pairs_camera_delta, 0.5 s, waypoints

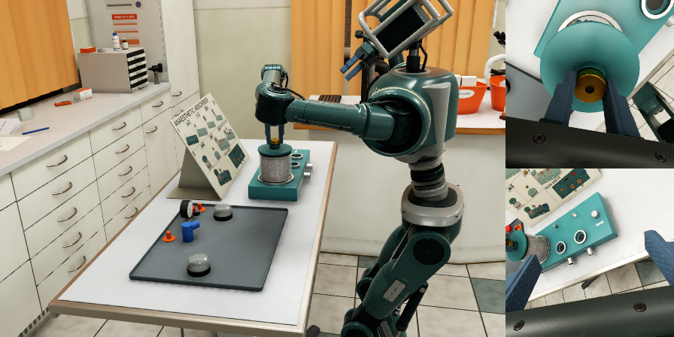R 345 -350 1804, -71 67 21, 33 5 94, 110. L 70 -92 1568, 4 94 34, 99 -9 12, 29. Base. Camera 659, -4 -93 -35

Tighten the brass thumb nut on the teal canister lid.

R: position x=+0 y=+0 z=+0 rotation rx=+0.0 ry=-0.3 rz=-0.2 | L: position x=+0 y=+0 z=+0 rotation rx=+2.3 ry=+47.3 rz=+17.0 grip=-28 | base forward=-1 left=+0 turn_left=+0.0
